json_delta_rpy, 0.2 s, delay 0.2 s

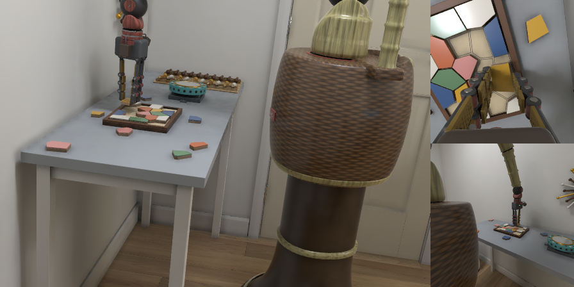R 624 -190 65, 0 0 -100, 87 -49 0, 34. Base. Camera 601 1467 457, -15 -94 -30, -99 13 10

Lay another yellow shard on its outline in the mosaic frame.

{"arm": {"position": {"x": 0.0, "y": 0.0, "z": -0.6}, "rotation": {"roll": 0.0, "pitch": -0.2, "yaw": 0.2}, "grip": 0.24}}
